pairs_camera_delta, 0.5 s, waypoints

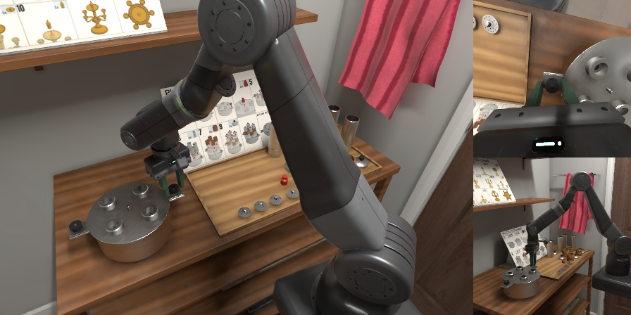R -177 83 816, 1 78 63, -74 43 -52, 38. Base. Camera 703, -1 -78 -63

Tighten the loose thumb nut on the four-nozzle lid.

position x=+0 y=+0 z=+0 rotation rx=+0.0 ry=-1.5 rz=-1.4 grip=-23 | base forward=+0 left=+0 turn_left=+0.0
